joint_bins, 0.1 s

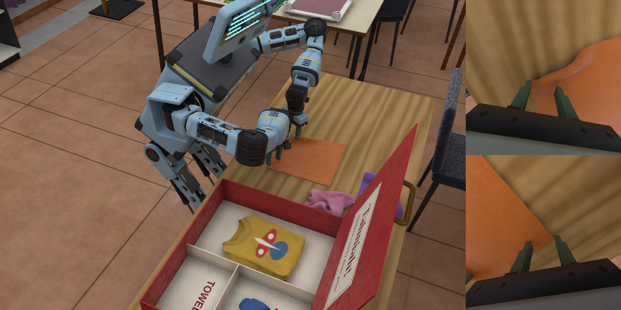R joints 126 19 -108 120 -92 75 125, 368 -48 842, 0 -4 -100, -42 -91 4, 44. L joints 136 34 -121 128 -91 65 154, 381 144 842, 0 1 -100, 90 -43 -1, 46. Torso joints 381. Base. Camera 793 -1297 2056, -32 67 -67, 90 44 0

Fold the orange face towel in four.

130 129 130 126 132 129 139 109 131 129 129 127 132 129 129 106 128 128 128 128
